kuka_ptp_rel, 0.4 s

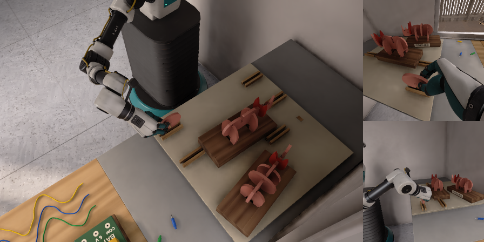R joints 45 62 89 89 -77 23, 578 -436 102, 6 64 -76, 99 -10 0, 4, tips 15 37 124, 23 56 125, 6 56 125, -10 41 58, -19 35 59. Torso joints 166. Base. Camera 1046 -723 1008, -41 32 -85, 66 75 -3

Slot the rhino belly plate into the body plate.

PTP_REL {A1 1.10, A2 0.49, A3 6.76, A4 -6.87, A5 1.03, A6 13.02}
GRIP(0.0)
